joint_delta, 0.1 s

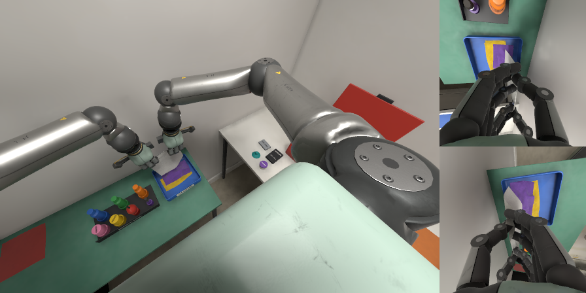R joints 81 29 -93 95 -72 -16 -26, 570 -90 213, 20 10 -98, -98 2 -19, 0, tips 0 -9 145, 23 -5 144, 0 7 149, -23 0 145. L joints 84 18 -98 89 -70 -14 -20, 568 19 209, 19 -10 -98, 98 2 19, 0, tips 0 8 146, 23 5 145, 0 -9 149, -23 2 145. Torso joints 874. Base. Camera 117 -40 809, 48 -32 -82, -55 -83 0

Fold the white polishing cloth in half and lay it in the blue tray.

R497494500477507508484500t500509496i500500500m500489496r500500501 L498496500477504512484500t500489495i500499500m500511496r500500500 B500500500
